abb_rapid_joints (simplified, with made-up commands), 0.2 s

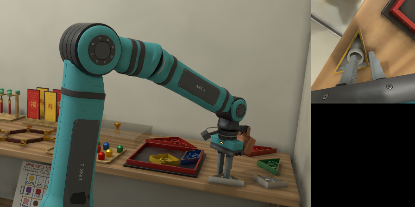R joints 20 0 113 0 67 4, 596 -197 32, 0 1 -100, 41 91 0, 24. Camera -536 -620 468, 83 53 -18, 54 -84 7
MoveAbsJ [20.3,0.2,113.3,0.3,66.5,3.9], v10, fine, tool0;
g_MoveTo 24.4;

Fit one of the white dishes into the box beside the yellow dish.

MoveAbsJ [20.2,0.5,114.3,0.3,64.8,4.0], v60, fine, tool0;
g_MoveTo 19.4;
